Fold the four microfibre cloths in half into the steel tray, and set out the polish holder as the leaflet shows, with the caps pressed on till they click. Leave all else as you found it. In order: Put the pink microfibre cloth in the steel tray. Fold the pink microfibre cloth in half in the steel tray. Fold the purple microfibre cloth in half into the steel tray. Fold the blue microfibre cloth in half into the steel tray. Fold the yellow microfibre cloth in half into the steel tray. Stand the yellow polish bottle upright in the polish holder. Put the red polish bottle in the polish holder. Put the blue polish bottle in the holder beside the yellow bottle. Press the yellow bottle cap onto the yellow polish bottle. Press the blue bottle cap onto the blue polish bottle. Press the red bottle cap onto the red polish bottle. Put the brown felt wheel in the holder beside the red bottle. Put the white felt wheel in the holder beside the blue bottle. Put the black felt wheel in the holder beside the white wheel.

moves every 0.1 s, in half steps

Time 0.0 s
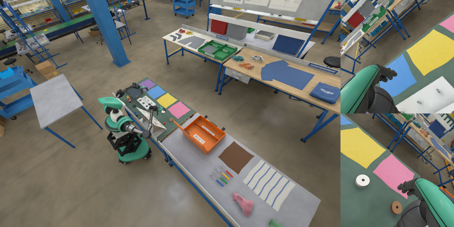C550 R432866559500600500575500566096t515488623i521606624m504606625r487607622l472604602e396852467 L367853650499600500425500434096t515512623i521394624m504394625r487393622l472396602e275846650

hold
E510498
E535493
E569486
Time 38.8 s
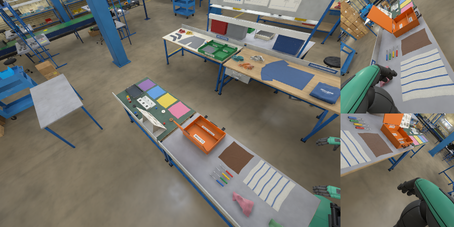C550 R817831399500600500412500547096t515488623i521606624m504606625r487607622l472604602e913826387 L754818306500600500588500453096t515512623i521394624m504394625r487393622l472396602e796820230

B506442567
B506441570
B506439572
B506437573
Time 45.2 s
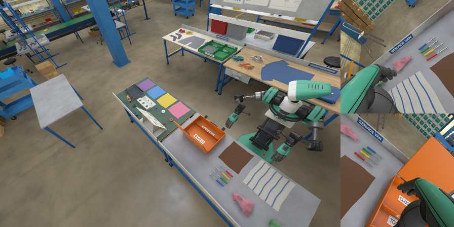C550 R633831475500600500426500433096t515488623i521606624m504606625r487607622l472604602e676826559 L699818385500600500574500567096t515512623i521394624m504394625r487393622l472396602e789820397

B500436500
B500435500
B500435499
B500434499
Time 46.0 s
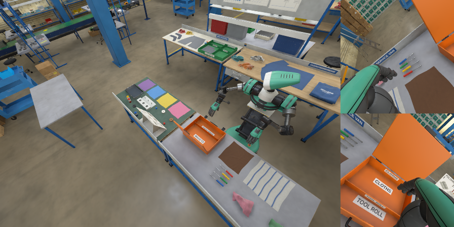C550 R595831517500600500426500433096t515488623i521606624m504606625r487607622l472604602e638826601 L661818427500600500574500567096t515512623i521394624m504394625r487393622l472396602e750820439

B500434500
B500434499
B500434499
B500435500
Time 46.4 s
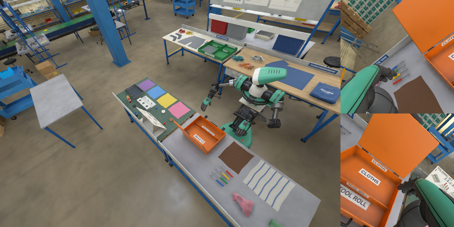C550 R576831539500600500426500433096t515488623i521606624m504606625r487607622l472604602e619826622 L642818448500600500574500567096t515512623i521394624m504394625r487393622l472396602e731820460

B500435500
B500436500
B500436499
B500437499
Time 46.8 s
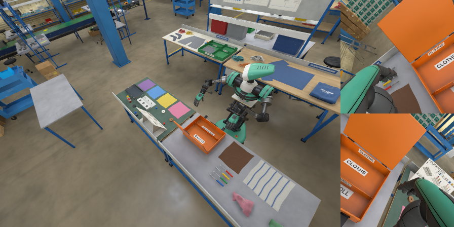C550 R557831559500600500425500433096t515488623i521606624m504606625r487607622l472604602e600826643 L623818469500600500575500567096t515512623i521394624m504394625r487393622l472396602e712820481

B500438500
B500440500
B500441500
B500441500
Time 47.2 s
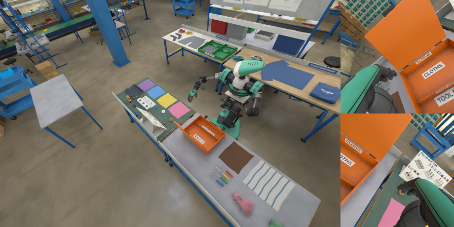C550 R540831579500600500425500433096t515488623i521606624m504606625r487607622l472604602e583826662 L605818488500600500574500567096t515512623i521394624m504394625r487393622l472396602e694820500

B500442500
B500444499
B500445499
B500446500
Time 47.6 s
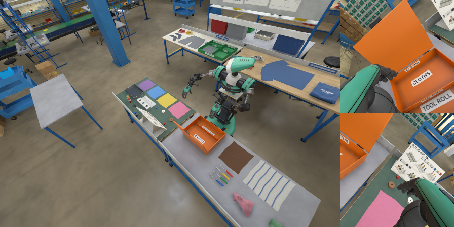C550 R523831597500600500425500433096t515488623i521606624m504606625r487607622l472604602e566826681 L589818506500600500575500567096t515512623i521394624m504394625r487393622l472396602e678820518

B500448500
B500450500
B500452500
B500454500
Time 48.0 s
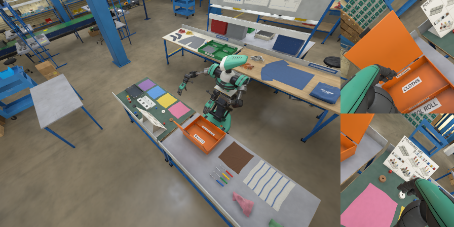C550 R509831613500600500425500433096t515488623i521606624m504606625r487607622l472604602e552826697 L574818522500600500575500567096t515512623i521394624m504394625r487393622l472396602e663820534

B500455499
B500457500
B500459500
B500461500
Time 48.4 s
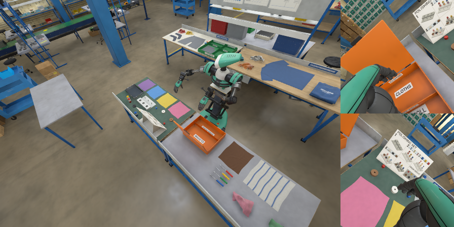C550 R497831627500600500425500434096t515488623i521606624m504606625r487607622l472604602e539826711 L562818536500600500575500567096t515512623i521394624m504394625r487393622l472396602e651820548

B500463500
B500465500
B500467499
B500469499
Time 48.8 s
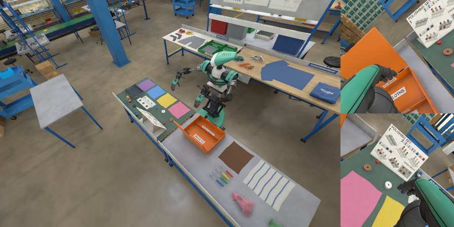C550 R487831638500600500425500434096t515488623i521606624m504606625r487607622l472604602e529826722 L552818547500600500575500566096t515512623i521394624m504394625r487393622l472396602e640820560

B500472500
B500474500
B500477500
B500479500
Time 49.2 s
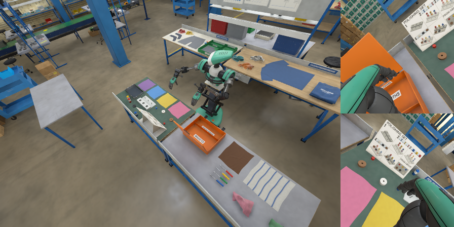C550 R479831646500600500425500434096t515488623i521606624m504606625r487607622l472604602e522826731 L545818555500600500575500566096t515512623i521394624m504394625r487393622l472396602e633820568

B500481500
B500483500
B500486500
B500489500
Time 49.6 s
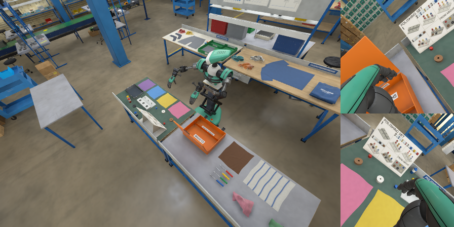C550 R475831651500600500425500434096t515488623i521606624m504606625r487607622l472604602e517826736 L540818560500600500575500566096t515512623i521394624m504394625r487393622l472396602e628820574

B500492500
B500494500
B500496500
hold
